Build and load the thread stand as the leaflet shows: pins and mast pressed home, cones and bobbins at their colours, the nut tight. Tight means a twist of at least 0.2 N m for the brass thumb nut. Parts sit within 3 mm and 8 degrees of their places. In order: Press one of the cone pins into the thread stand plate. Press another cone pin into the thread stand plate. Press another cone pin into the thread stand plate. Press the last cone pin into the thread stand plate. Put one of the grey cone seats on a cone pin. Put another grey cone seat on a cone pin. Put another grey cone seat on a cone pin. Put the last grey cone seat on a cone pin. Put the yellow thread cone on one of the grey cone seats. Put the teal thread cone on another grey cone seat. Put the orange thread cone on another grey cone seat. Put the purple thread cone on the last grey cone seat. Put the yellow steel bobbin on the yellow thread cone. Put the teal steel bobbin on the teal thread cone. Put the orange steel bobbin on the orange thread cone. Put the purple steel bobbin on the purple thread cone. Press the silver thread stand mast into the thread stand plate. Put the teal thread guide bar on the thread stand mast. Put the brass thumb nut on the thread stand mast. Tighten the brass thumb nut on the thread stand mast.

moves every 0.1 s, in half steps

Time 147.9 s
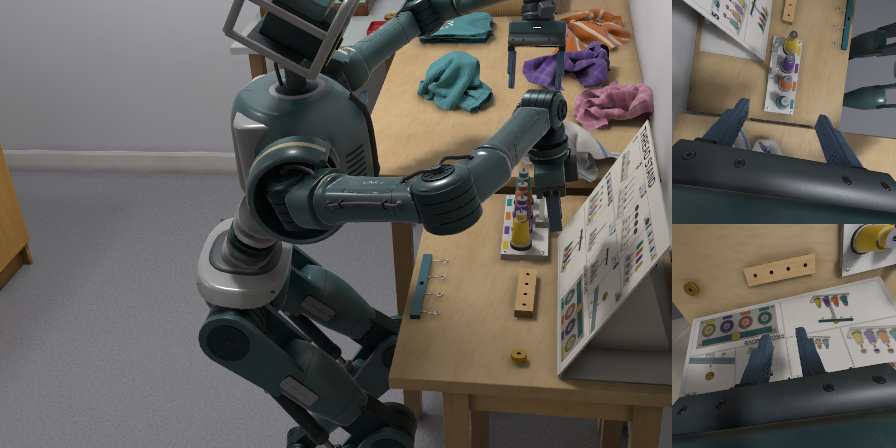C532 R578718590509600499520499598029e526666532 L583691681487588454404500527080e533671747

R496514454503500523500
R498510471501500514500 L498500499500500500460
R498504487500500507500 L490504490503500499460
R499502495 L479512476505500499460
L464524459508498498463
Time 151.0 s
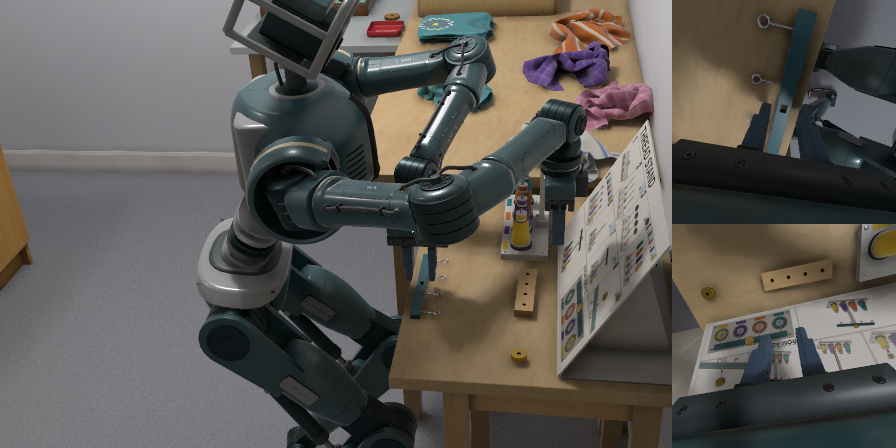C532 R577720584500600500519500598029e524669530 L519752608500600500402500520032e550672672

L501518498
L501520498
L500516500501498498478
L500512500
L501506498500500500500
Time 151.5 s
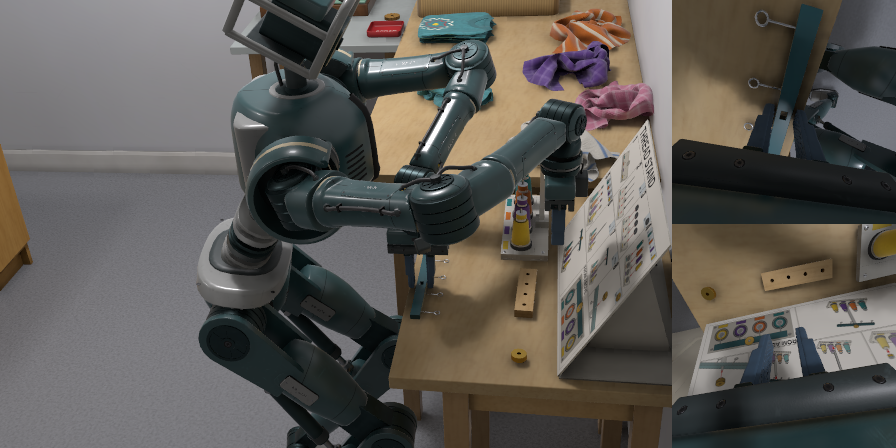C532 R577720584500600500519500598029e524669530 L519756608501600500402501519020e550674670

hold
hold
hold
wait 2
L500486500
L500466500
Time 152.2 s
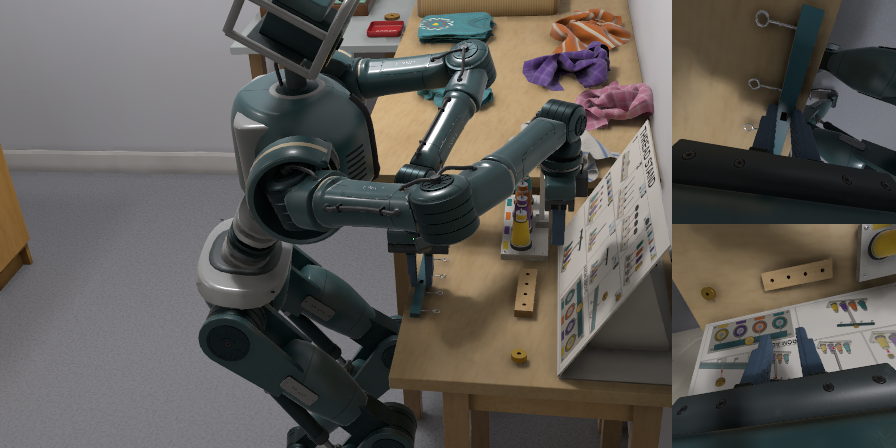C532 R577720584500600500519500598029e524669530 L519754608500600500402500519017e550674671

L502440501500498500500
L505422503500494500500
L510408506500486500500e492448526
L518402513500474500500e490442533
L529410521500456500500
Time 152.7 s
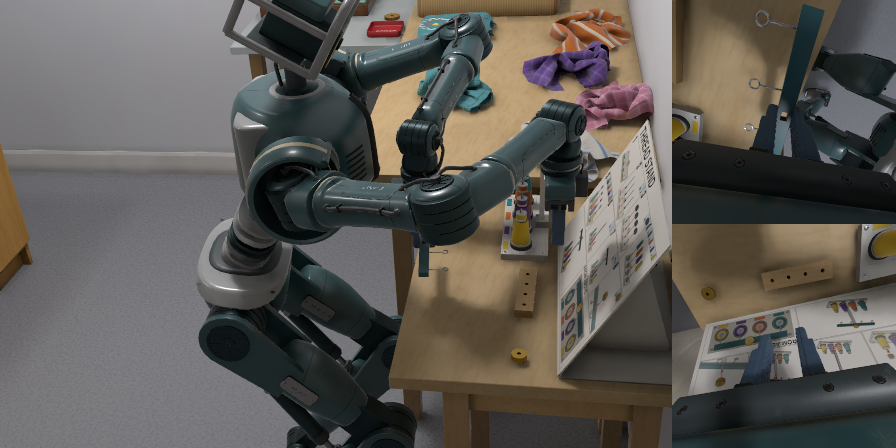C532 R577720584500600500519500598029e524669530 L522731610500600500400501505017e549662677

L539424529502442501500
L544444532502434501500
L546460533500432500500
L546470533500432500500e492472546
L546472533501432498500e490472542
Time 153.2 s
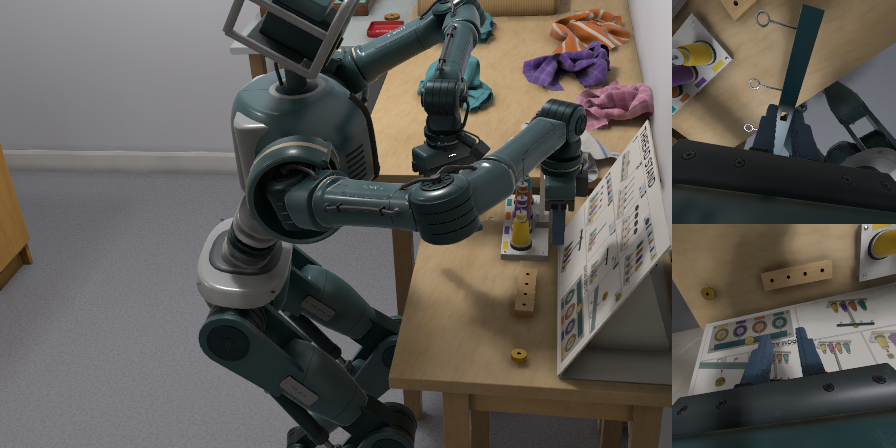C532 R577720584500600500519500598029e524669530 L534719619500600500416500446017e548653691

R500500500 L547474531501432498500e488476541
L546474533500432500500e488480541
L546472533500432500500e487480539
L546472533500432500500e486480536
L546474533500432500500e486480533
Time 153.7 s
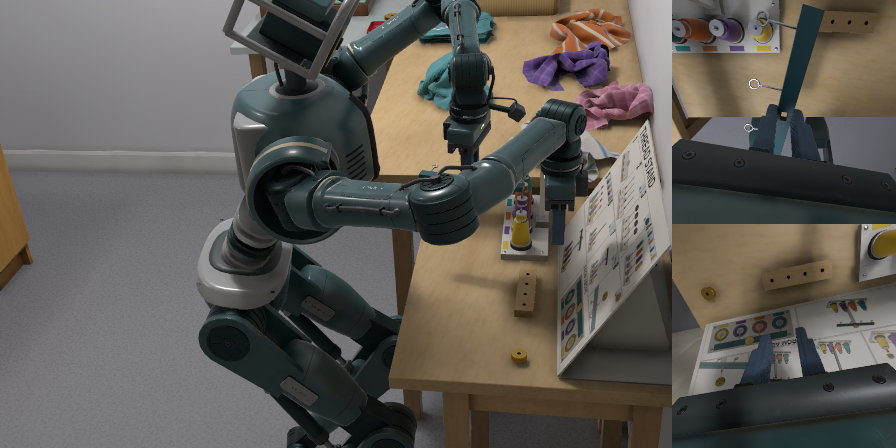C532 R577720584500600500519500598029e524669530 L546711628499600500464500407017e544648701

L546474533501432498500
L546474533501432498500
L546472533501432498500
L546472533500430500500e482482524
L546472533498430499500e481482521
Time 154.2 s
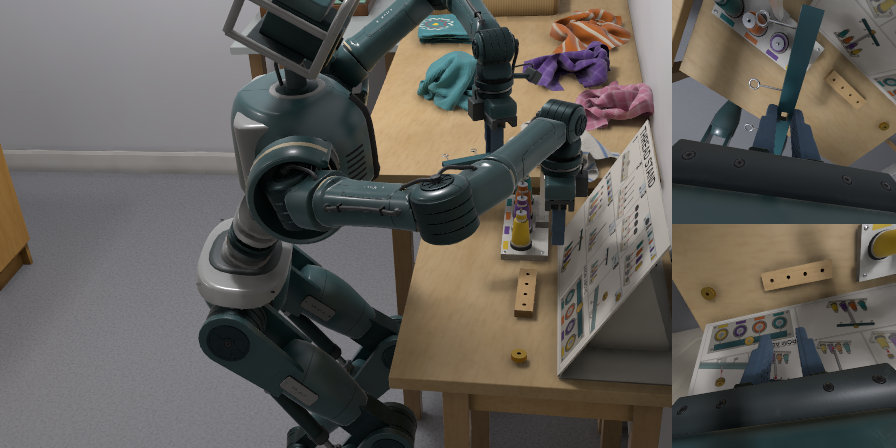C532 R577720584500600500519500598029e524669530 L557705636500600500521500402017e540643709

L546474533498432499500e483484518
L546474533501432498500
L546472533501432498500
L546472533500432500500
L546476533500434500500
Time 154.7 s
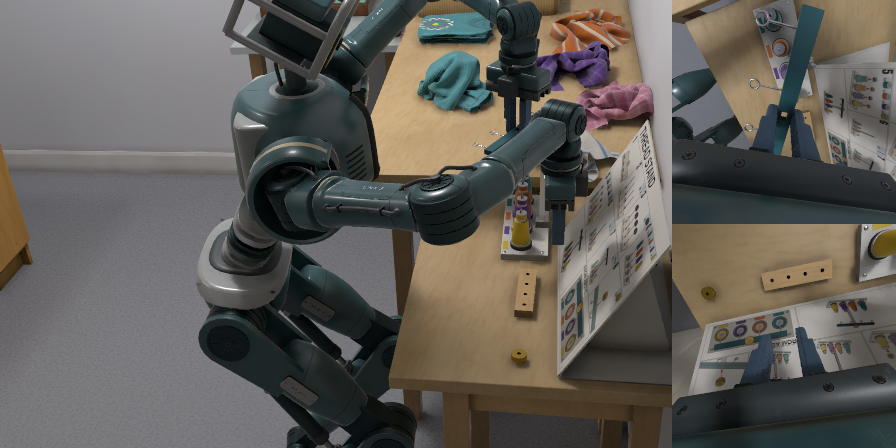C532 R577720584500600500519500598029e524669530 L570697645500600500579500439017e536640713

L542480531501438498500e490488501
L539488529501444498500e491488500
L533498523501450498500e496494500
L523510516500466500500e500500500
L513518510500480500500
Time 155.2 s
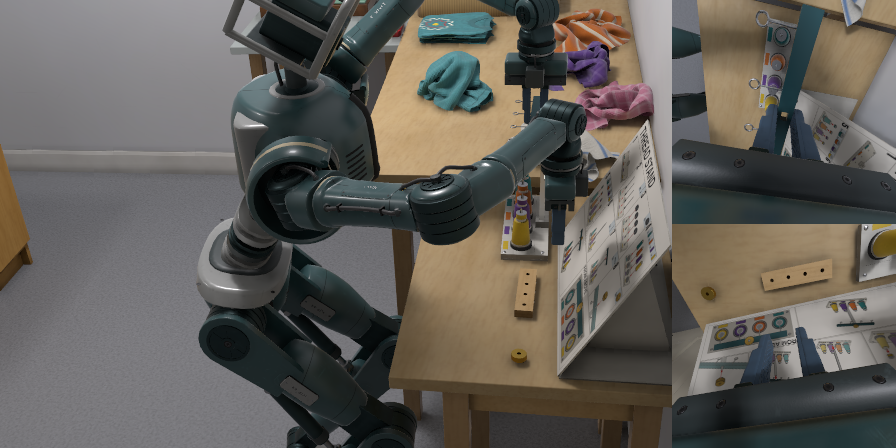C532 R577720584500600500519500598029e524669530 L579696652500600500598500478017e535638713

L504514505
hold
L500500500
hold
L503500499
L515508495
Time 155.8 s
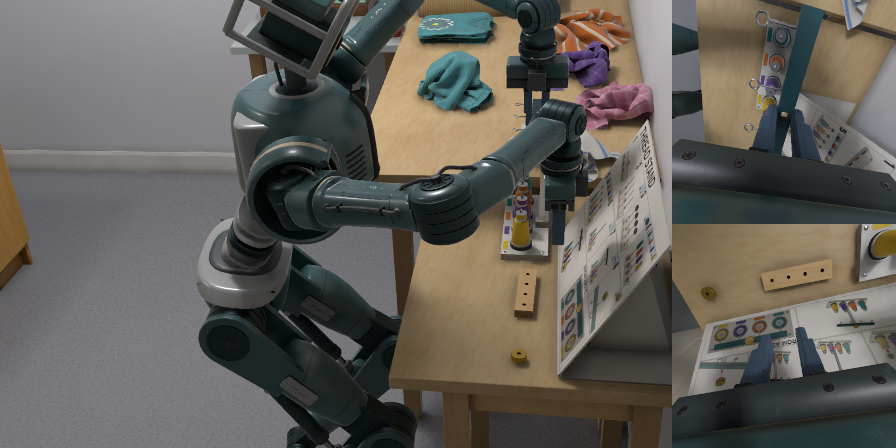C532 R577720584500600500519500598029e524669530 L579697652500600500598500480017e535639713

L525518489497500501500
L519524490
L506522497
L500520500
L500522500
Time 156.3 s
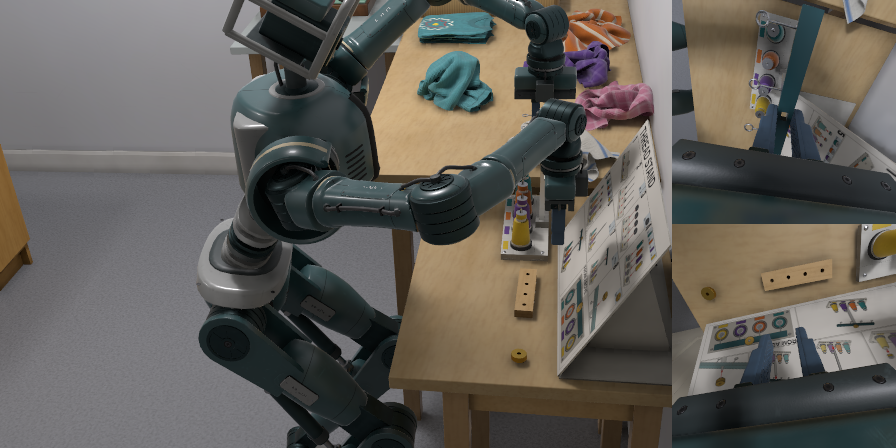C532 R577720584500600500519500598029e524669530 L583703650500600499598500480017e538642711

L500520500501500503500
L500516500501500505500
L501514498501500505500
L503514499
L502514501501500503500
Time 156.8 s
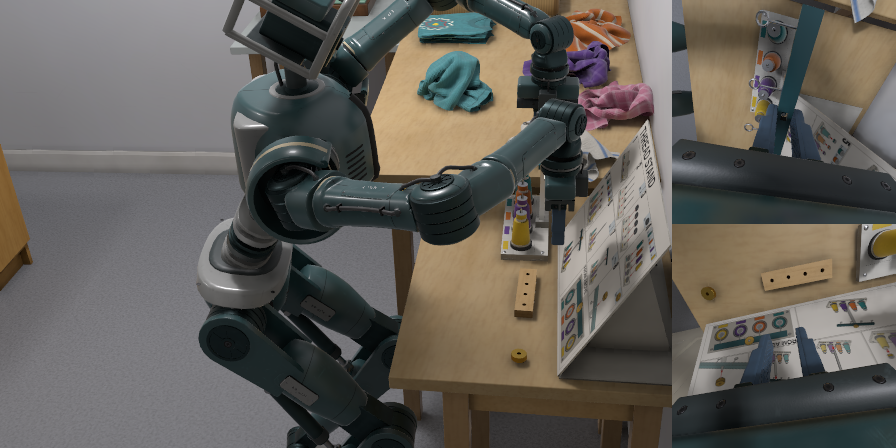C532 R577720584500600500519500598029e524669530 L583708650496600500598504480017e540644711

L500514500
L498514499500500496500
L497514501498500492500
L497510498497502494500
hold
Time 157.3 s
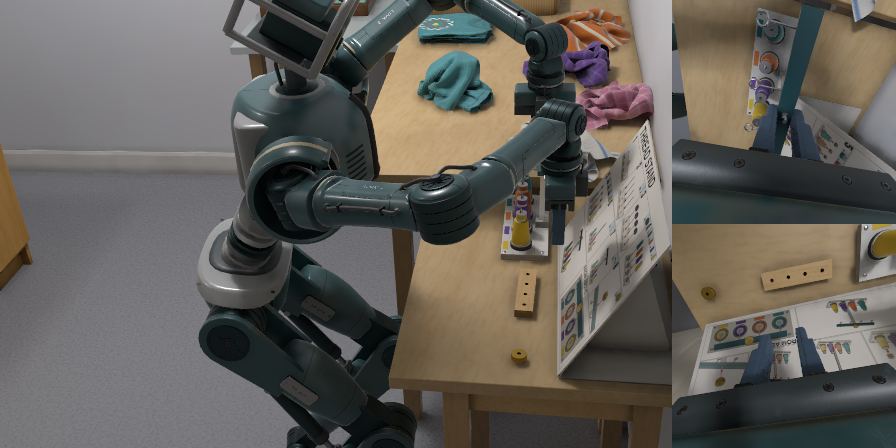C532 R577720585500600500519500598029e524669530 L583711651500600499598500480017e540645712

hold
L498500499499500502515
hold
hold
hold
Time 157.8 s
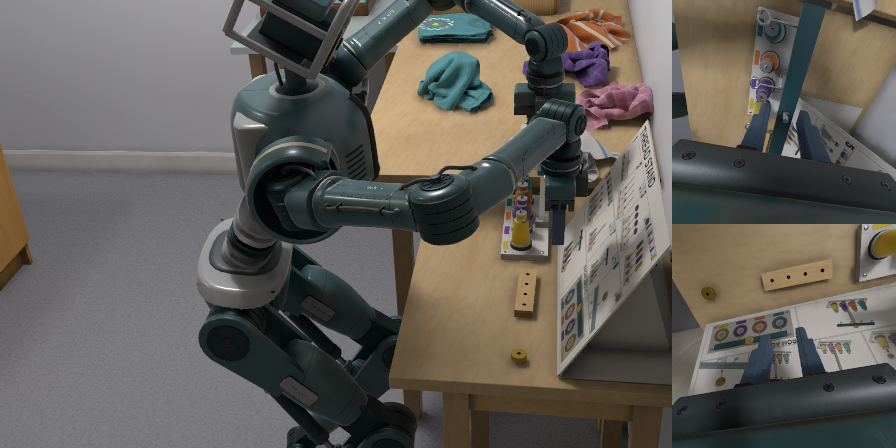C532 R577720584500600500519500598029e524669530 L583711650499600499598500480032e540645712

hold
hold
R493504489500500500510 L500482500e493488496
R483510474 L496462502
R471520454 L484440512
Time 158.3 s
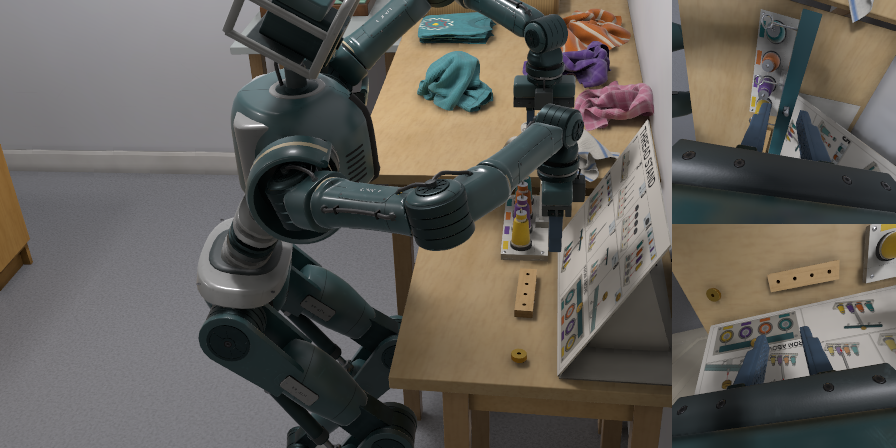C532 R575721581500600500519500598039e523669528 L582705651499600499598500480032e539643712

R462530441500498500500 L471432527
R455536430 L448440546
R450542426 L429462561e445476572
R452546427 L418486571e440486581
R455552433500498500500 L414502573
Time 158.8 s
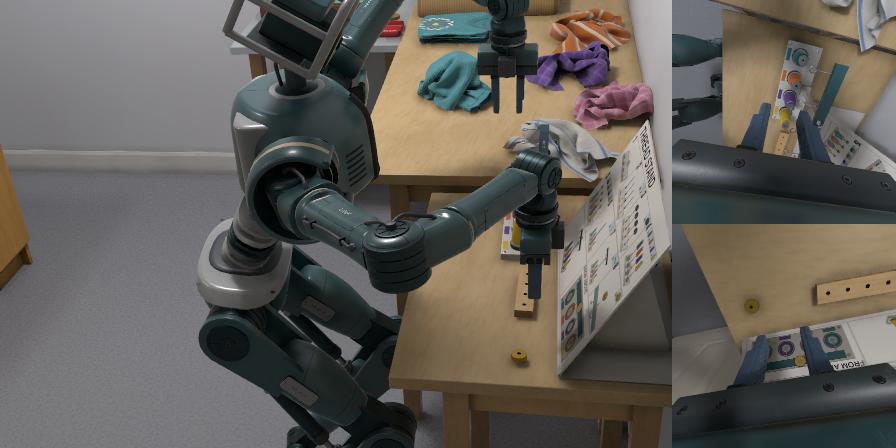C532 R564731563500600500519500598039e507677514 L567695663500600499598500479032e527637727

R462556441 L414512573502500501500
R468560452 L414514573
R477564464e467514486 L414514573
R483562477e480512491 L415514571e447554585
R493548489 L423514567
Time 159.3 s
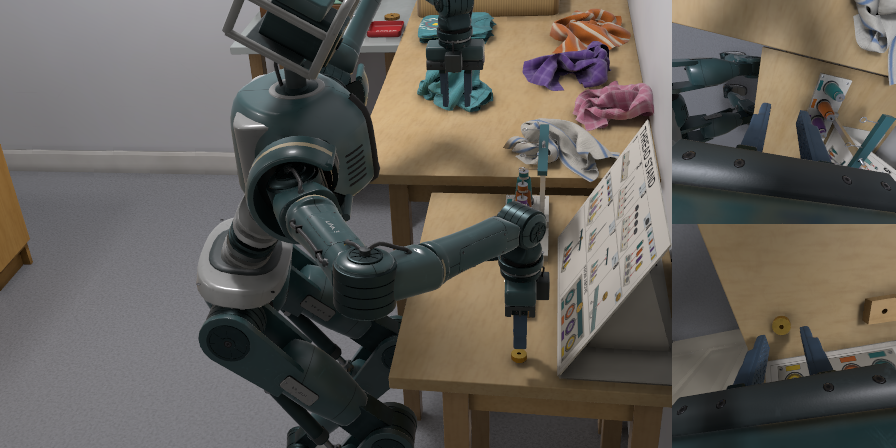C532 R556748551500600500518500598039e495682508 L543698685500600499598500479032e511645751

R496536495 L431512560
R499518497 L450508543
L468506528502500501500e484540528
R503500499 L483504513
hold
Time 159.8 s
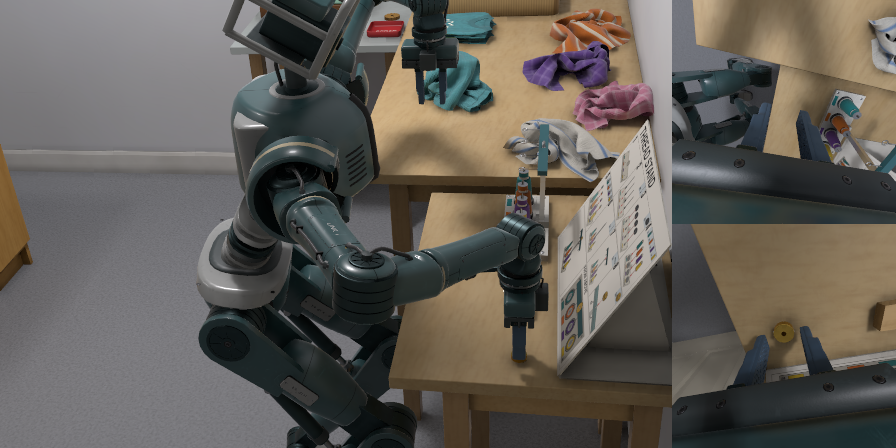C532 R556752551500600500518500598039e495684508 L533700693500600500598500480032e503657761

L500500500
hold
R500502500
R500510500
R500520500
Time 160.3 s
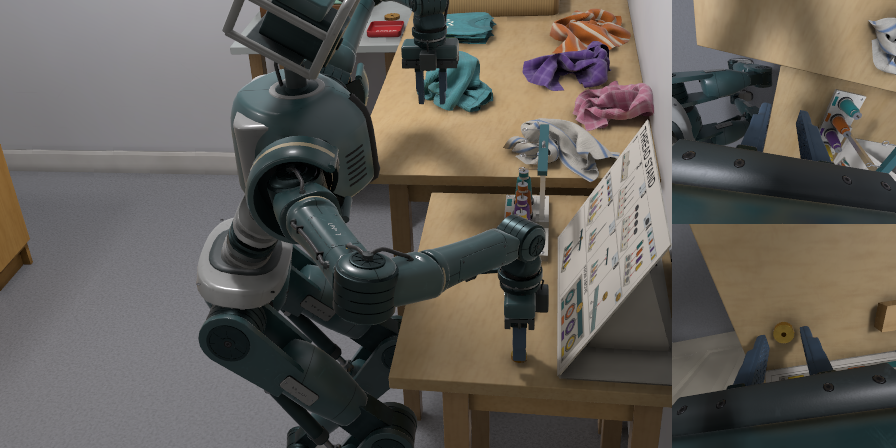C532 R556753551500600500518500598039e495684508 L533700693500600500598500480032e503657761

R500524500502500501500
R497520501502500501478
R497514501
hold
hold
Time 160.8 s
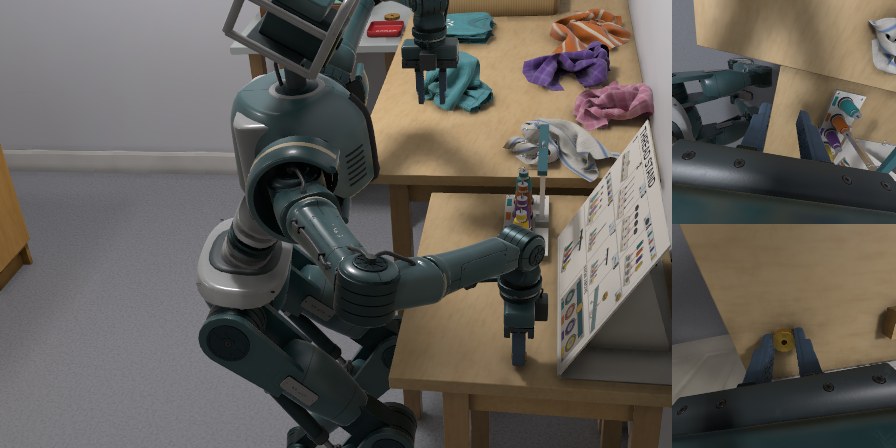C532 R555757551500600500518500598025e495685508 L533700693500600500598500480032e503656761

hold
R500486500
R502466501500498500490
R503440506500496500500
R503422515500492500500
R507412532500482500500
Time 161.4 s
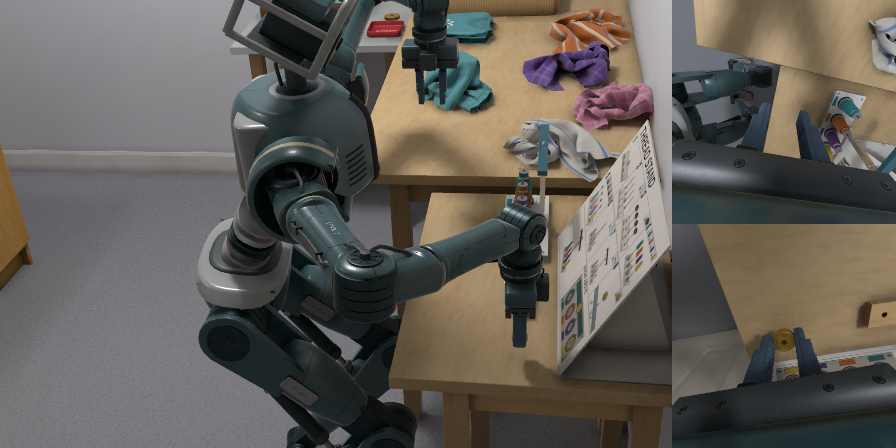C532 R556745552500600500515500599025e495683508 L533700693500600500598500480032e503657761

R513412549500474500500e537462519
R520422566499464502500
R523436577497456501500
R524450587500452500500
R524458595500450500500
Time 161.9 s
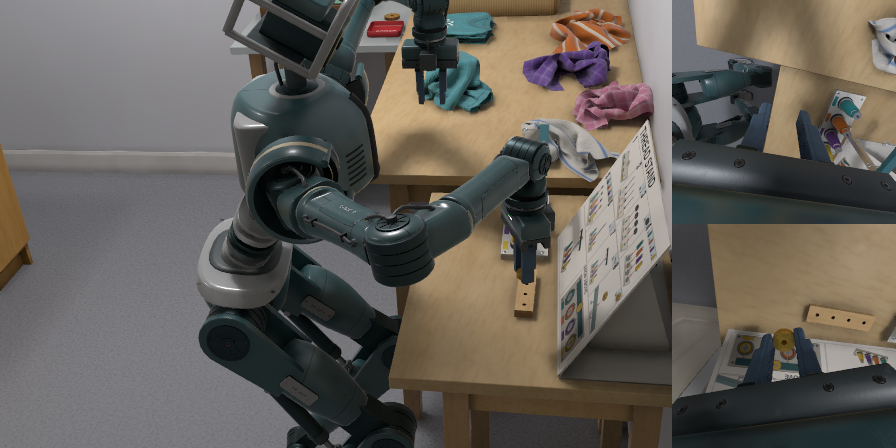C532 R561726571500600500480500598025e509674516 L533700693500600500598500480032e503656761

R527464598500448500500
R529466599500446500500
R528466596500446500500e563472571
R526464595501448498500e557472574
R528464596501448498500e552476578
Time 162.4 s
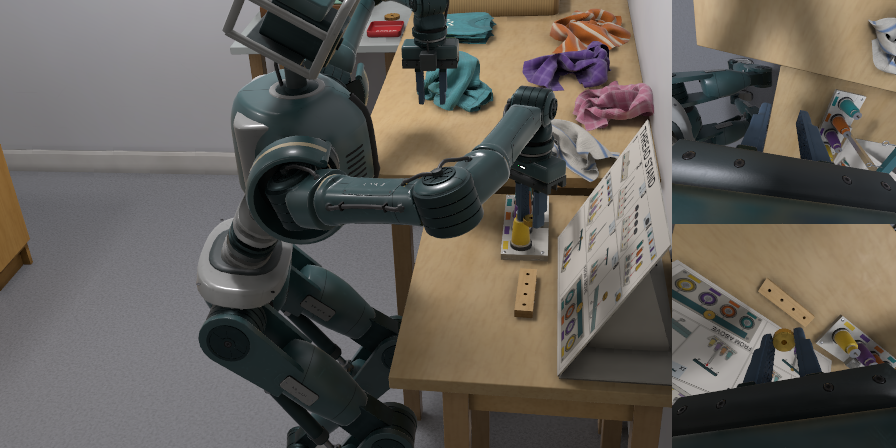C532 R568716597500600500436500577025e527667534 L533700693500600500598500480032e503656761

R527464598500448500500
R527464598500448500500
R527464598500446500500
R530466597501446498500
R530466597501448498500
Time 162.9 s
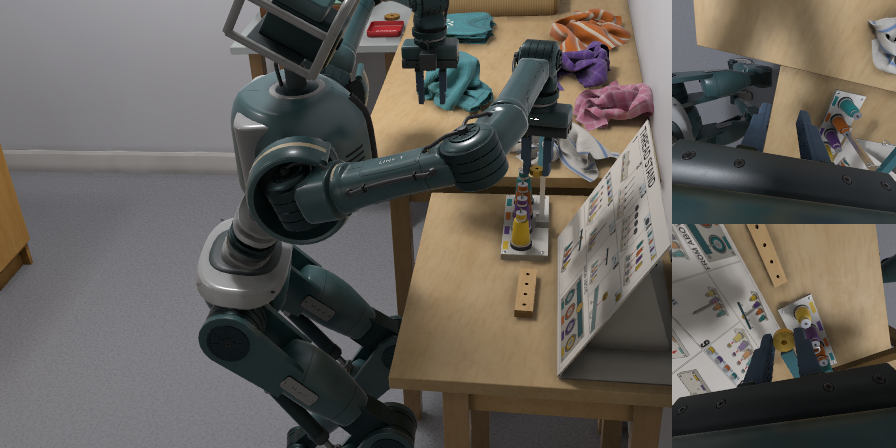C532 R575707624499600500407500537025e539662559 L533700693500600500598500480032e503656761

R528466596500448500500
R525466593500450500500
R523472585501454498500
R522478575501460498500
R517488556501470498500
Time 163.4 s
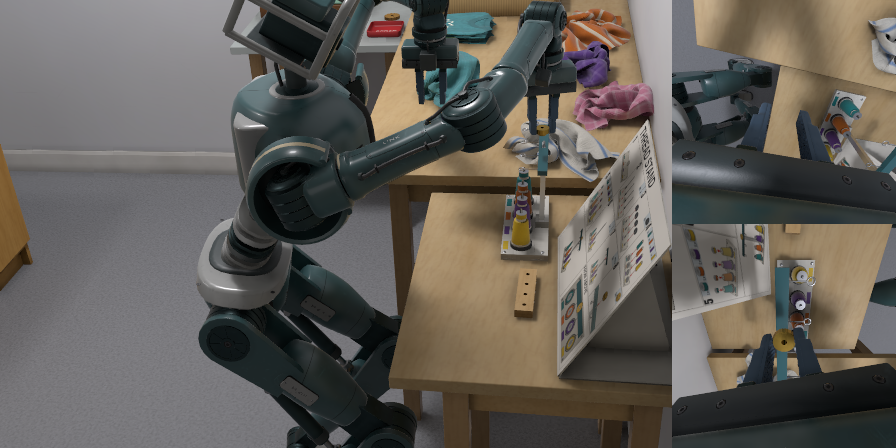C532 R581699648499600500400499494025e541660586 L533700693500600500598500480032e503657761

R510496535500480500500
R505498515500490500500
R502500504
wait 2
R500500500
R500502500
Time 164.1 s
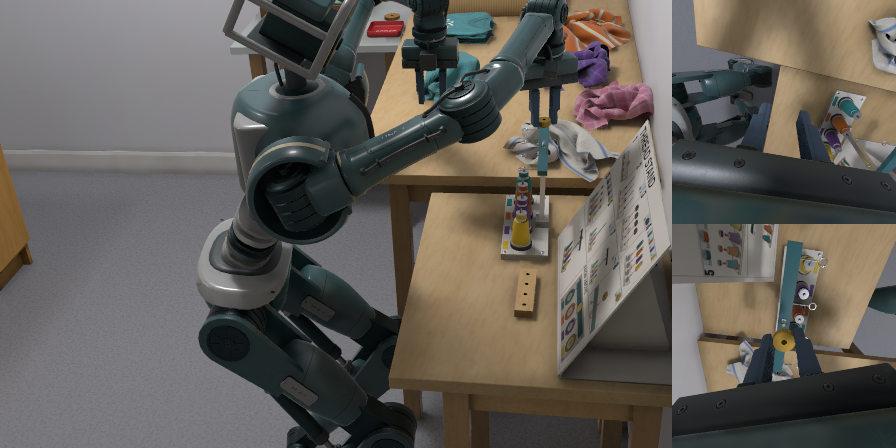C532 R583699652499600500401499485025e541661592 L533700693500600500598500480032e503657761

R500508500
R501518498
R501522498
R501522498
R500522500501500498500
